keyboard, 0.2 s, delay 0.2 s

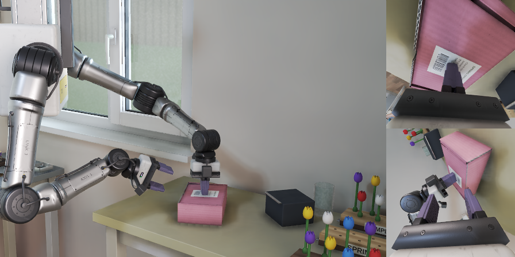R -83 497 1523, 87 38 30, -42 91 6, 56. L 50 557 1591, -1 100 -5, 99 1 12, 0. Base. Camera 1573, 0 21 98, 100 -2 0

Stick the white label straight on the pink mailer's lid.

R> z14 L> a1 r6
